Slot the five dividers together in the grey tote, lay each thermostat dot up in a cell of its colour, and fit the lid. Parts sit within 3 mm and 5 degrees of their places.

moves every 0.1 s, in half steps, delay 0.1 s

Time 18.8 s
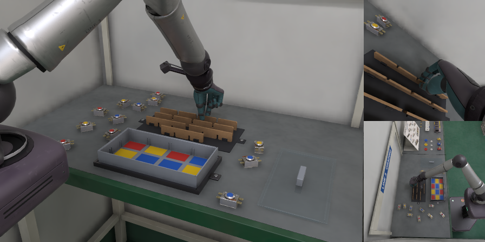C526 R517616507500600500541500591000t515539625i523555625m507554626r490540563l479539557e482504422

R500448500
R501432498i499497499r500501498l500501498
R499442497
hold
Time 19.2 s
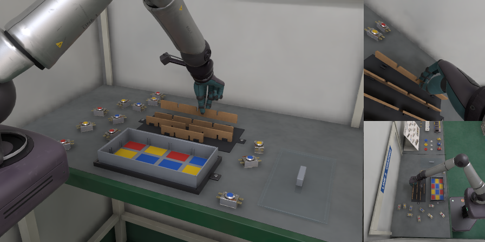C526 R517608507500600500541500591000t515539625i524555626m507554626r490541560l479540554e479499419

R498486499498500499500t501507498r499501499
hold
hold
R499498497
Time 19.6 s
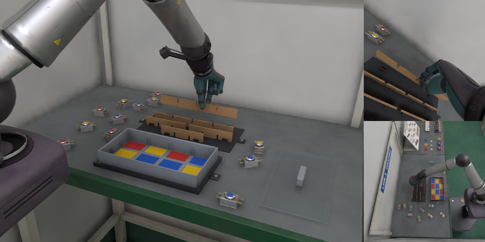C526 R517606507500600500541500591000t515539625i524555626m507554626r490541559l479540554e479498419

R494492486t501509497i499496498m499494497r500501499l500501499
R485484468t501510496r500501498l500501498
R473476439r500501498
R458476407502498501500r500501498l500500498
